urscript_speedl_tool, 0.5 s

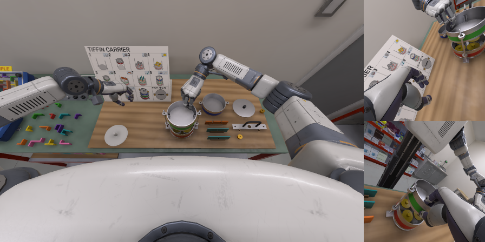R 37 497 336, -18 96 -23, -53 -29 -80, 0, tips 16 40 123, 24 51 125, 6 52 124, -10 43 55, -22 42 51. L -271 485 354, 1 100 0, -70 0 -71, 26, tips 15 -27 124, 24 -67 125, 6 -67 125, -10 -40 66, -21 -39 59. Base. Head 0 63. Camera 648, 0 89 45, 100 0 0

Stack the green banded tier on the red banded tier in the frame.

speedl(in_tool([0.002, -0.027, 0.090, -0.01, 0.00, 0.00]), a=5) # right
rq_move(255) # right
set_thumb([0.000, 0.000, 0.000]) # right
set_index([0.000, 0.000, 0.000]) # right
set_middle([0.000, 0.000, 0.000]) # right
set_ring([0.000, 0.000, 0.000]) # right
set_little([0.000, 0.000, 0.000]) # right
speedl(in_tool([0.000, 0.000, 0.000, 0.00, 0.00, 0.00]), a=5) # left
rq_move(186) # left
set_thumb([0.000, 0.000, 0.000]) # left
set_index([0.000, 0.000, 0.000]) # left
set_middle([0.000, 0.000, 0.000]) # left
set_ring([0.000, 0.000, 0.000]) # left
set_little([0.000, 0.000, 0.000]) # left
set_base([0.000, 0.000, 0.000])
set_head([0.00, 0.00])
